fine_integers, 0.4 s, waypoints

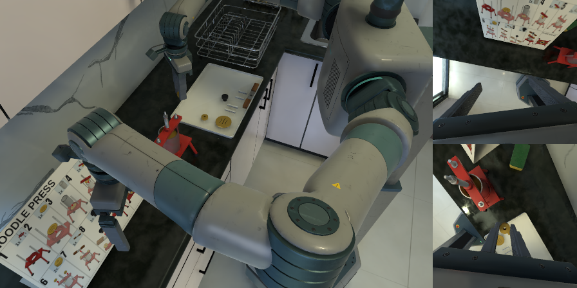R 570 -137 1086, 0 0 -100, 49 -87 0, 28. L 600 412 1230, 0 0 -100, 0 -100 0, 128. Camera 397 749 1891, 3 -64 -77, -100 -6 0
56996,-13715,108629,30349,7982,34,2814,59973,41210,123018,-31408,-1,23,12800

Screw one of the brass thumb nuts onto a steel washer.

57716,-5462,112765,28160,14026,-48,2447,59961,41282,123002,-31412,-1,-6,12800
